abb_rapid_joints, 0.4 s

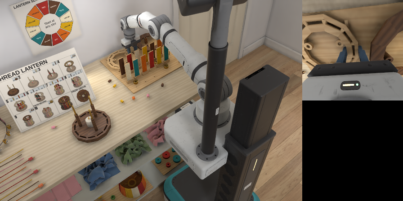R joints 1 69 47 0 63 -3, 795 -13 26, 0 0 -100, 4 -100 0, 34. Torso joints 505. Base. Camera -519 619 1092, 61 -33 -72, -56 -83 -9
MoveAbsJ [1.0,69.3,47.4,0.0,63.4,-3.3], vmax, fine, tool0;
g_MoveTo 33.6;
Set_torso [505.0];
Set_base [0.0,0.0,0.0];

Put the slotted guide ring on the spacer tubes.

MoveAbsJ [1.0,68.7,48.0,-0.1,63.3,-3.3], vmax, fine, tool0;
g_MoveTo 0.4;
